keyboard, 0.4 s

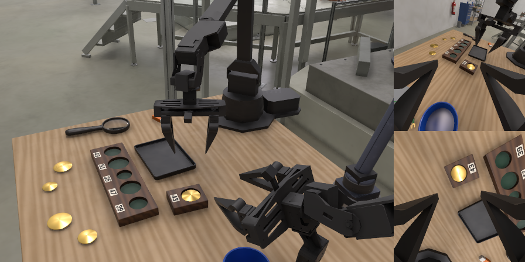R -16 458 696, 0 99 -17, -100 0 -1, 66. L 59 399 478, -69 32 65, 66 -11 74, 66. Camera 1400, 0 51 86, 100 0 0

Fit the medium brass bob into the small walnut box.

esc
